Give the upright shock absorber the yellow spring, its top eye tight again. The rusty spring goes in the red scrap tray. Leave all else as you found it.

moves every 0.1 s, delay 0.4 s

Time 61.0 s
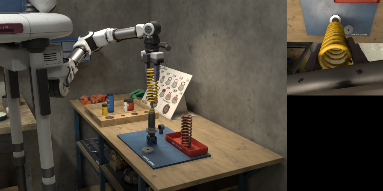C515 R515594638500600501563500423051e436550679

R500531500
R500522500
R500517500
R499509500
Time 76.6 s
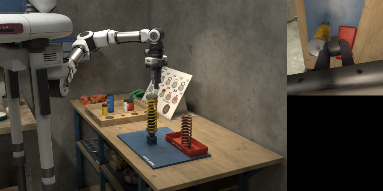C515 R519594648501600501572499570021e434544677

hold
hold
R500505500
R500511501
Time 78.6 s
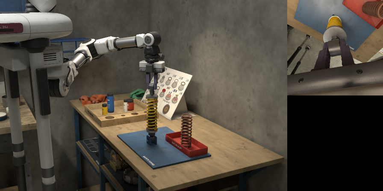C515 R515600638500600499585500447021e438559682

R499501501501560500500e500500500
R499501501502560500500e499498500
R499501501502560500500
R499501501502560500500e498495499
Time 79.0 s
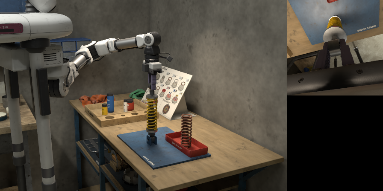C515 R515600638500600499517499401021e438559682

R499501501501560500500
R499501502501560500500e500501500
R499501502502560500500e499497499
R499501502502560500500
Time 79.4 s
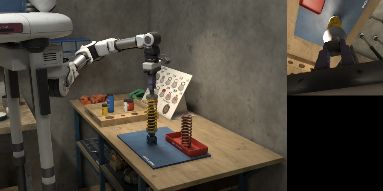C515 R515600638500600499438499421021e438560682

R500500501502560500500e498494499
R500501501501560500500
R500501501501560500500e499495499
R500501502501560500500e498497500
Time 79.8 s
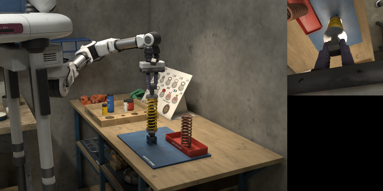C515 R515600638500600499400500493021e438560682

R500501502501560500500e498498500
R500500501501560500500e498497500
R500501501501560499500
R500501501501560499500
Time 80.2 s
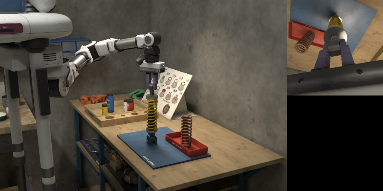C515 R515600638500600499428500570021e438559682

R500501501501556500522
R500501501501537500500
hold
hold
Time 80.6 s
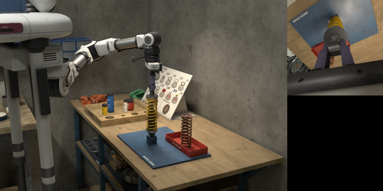C515 R515600638500600499504501600021e439561683

R500500500
hold
R500500500500496500500
R500500500500477500500
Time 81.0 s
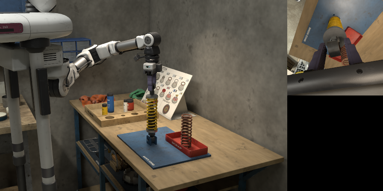C515 R515600638500600500535500593043e440564683

R500500500500456499500e495484497
R500499500500443499500
R500500500499440499500
R500500500499440500500
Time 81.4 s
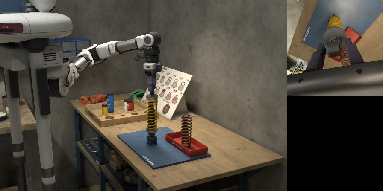C515 R515600638500600500524500597043e440563683

R500500500499440500500
R500499500499440499500
R500500500500440499500e496490497
R500500500499440500500e498493498
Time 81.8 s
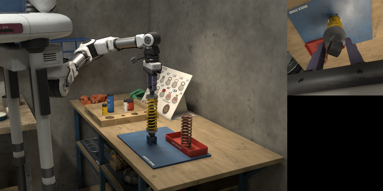C515 R515600638500600500446500584043e437556681

R500500500499440500500e501502501
R500500500499440500500
R500501499500440499500e500501500
R500500500500440499500e500499499
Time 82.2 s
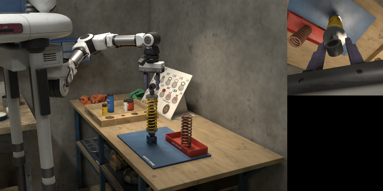C515 R515600638500600500401500517043e435550680

R500500500499440500500e501504501
R500499501499440500500e500500500
R500500500500440500500e501502501
R500500500500440499500e500500500
